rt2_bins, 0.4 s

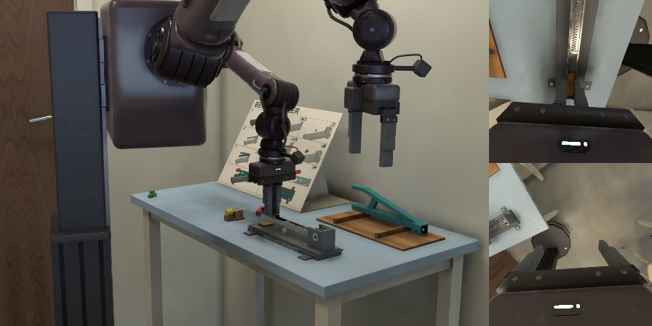R 376 -291 290, 0 0 -100, 0 -100 0, 110. L 349 174 62, 0 0 -100, -94 -34 0, 12. Base. Camera -126 -1305 506, 26 94 -21, 96 -26 0

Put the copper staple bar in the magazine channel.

0 128 128 128 128 128 128 0 128 128 126 128 128 128 201 128 128 128
